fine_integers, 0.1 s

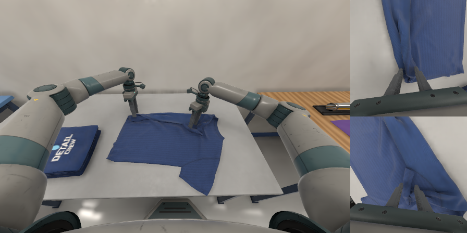R 588 -112 854, -19 18 -97, 67 -70 -26, 39. L 684 271 852, -25 0 -97, -97 0 25, 40. Base. Head 0 48. Camera 137 0 1433, 67 0 -75, 0 -100 0
58774,-11231,85383,-26896,-10850,1588,3949,68360,27121,85205,20880,-20817,-2690,3976,0,0,0,-6,8377

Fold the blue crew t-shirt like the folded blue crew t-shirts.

58573,-11022,83386,-26863,-10833,1523,3949,67995,27031,83485,20820,-20845,-2854,3976,-3,-1,-1,-5,8350
